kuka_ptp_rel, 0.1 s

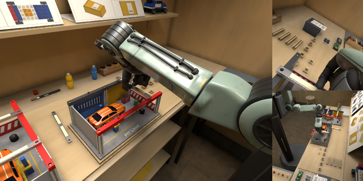R joints 41 -3 103 -37 -94 91, 303 -360 948, 10 -9 -99, -70 -72 -1, 2, tips 23 40 128, 24 69 130, 8 54 76, -14 52 67. Torso joints 843. Base. Camera 326 148 1292, -6 -82 -57, -100 2 8

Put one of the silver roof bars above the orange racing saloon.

PTP_REL {A1 -0.01, A2 -0.04, A3 -0.25, A4 0.01, A5 0.23, A6 0.19}
GRIP(0.0)
